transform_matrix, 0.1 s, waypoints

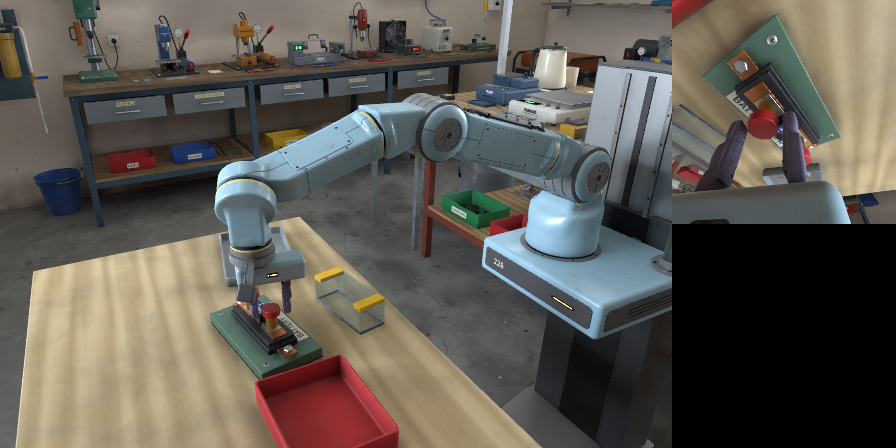R 762 36 932, 0 1 -100, 98 -18 -1, 40. Base. Camera 946 729 1399, -38 -82 -42, -90 43 -2
matrix: 0.182 0.983 -0.004 0.762 0.983 -0.182 0.010 0.036 0.009 -0.005 -1.000 0.932; gripper: 0.040
base: 0.000 0.000 0.000

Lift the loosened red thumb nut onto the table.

matrix: 0.594 0.804 0.001 0.759 0.804 -0.594 0.010 0.030 0.009 -0.005 -1.000 0.932
